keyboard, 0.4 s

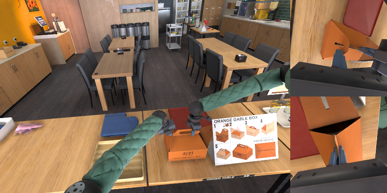R 270 774 707, 0 100 0, 6 0 -100, 4. L 116 732 672, 35 89 28, 92 -39 9, 0. Base. Camera 930, -3 55 84, 100 6 0

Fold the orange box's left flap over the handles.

R> x4 L> d18 f8 w2
